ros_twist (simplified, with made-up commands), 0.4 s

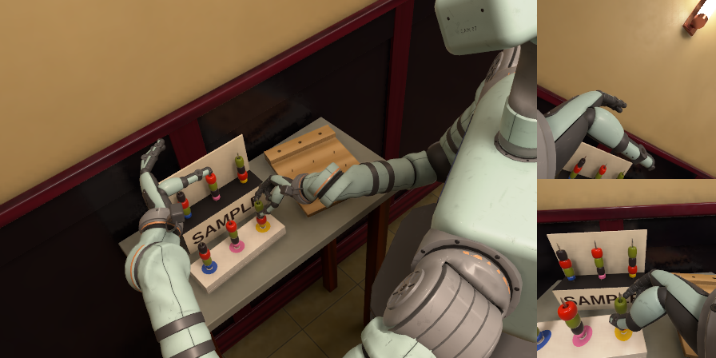R 474 -49 105, 52 51 -68, 70 -72 0, 20, tips 13 16 104, 12 62 105, 5 36 61. L 487 116 402, -7 -100 -4, -98 8 -19, 81, tips 13 10 103, 18 -89 104, 3 -89 105. Camera 17 538 962, 40 -56 -72, -87 -47 -12

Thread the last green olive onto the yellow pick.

right_twist: {linear: {x: -0.036, y: -0.034, z: 0.034}, angular: {x: 0.00, y: 0.00, z: 0.00}}
right_gripper: {position: 0.020}
right_thumb: {thumb_x: 0.000, thumb_y: 0.000, thumb_z: 0.000}
right_index: {index_x: 0.000, index_y: 0.000, index_z: 0.000}
right_middle: {middle_x: 0.000, middle_y: 0.000, middle_z: 0.000}
left_twist: {linear: {x: 0.000, y: 0.000, z: 0.000}, angular: {x: 0.00, y: 0.00, z: 0.00}}
left_gripper: {position: 0.081}
left_thumb: {thumb_x: 0.000, thumb_y: 0.000, thumb_z: 0.000}
left_index: {index_x: 0.000, index_y: 0.000, index_z: 0.000}
left_middle: {middle_x: 0.000, middle_y: 0.000, middle_z: 0.000}
